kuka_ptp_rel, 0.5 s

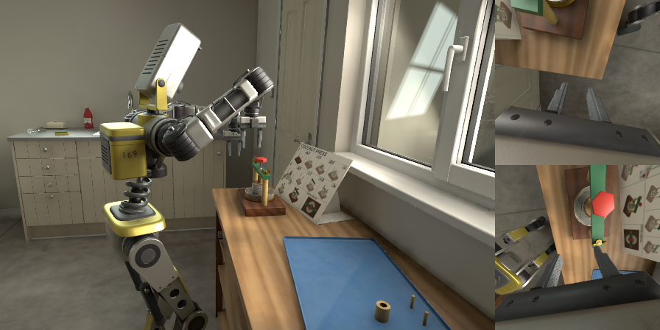R joints 128 12 -117 84 129 -79 167, 445 -25 305, 1 0 -100, 96 -30 1, 60. L joints 99 39 -100 71 98 -88 -87, 548 266 201, 0 0 -100, -88 47 0, 36. Torso joints 425. Base. Camera -328 -1094 546, 56 79 -24, 82 -57 3

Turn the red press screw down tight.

R: PTP_REL {A1 1.58, A2 2.11, A3 0.51, A4 3.83, A5 0.10, A6 0.13, A7 1.56}
L: PTP_REL {A1 0.03, A2 0.05, A3 0.00, A4 0.12, A5 -0.01, A6 0.00, A7 0.08}
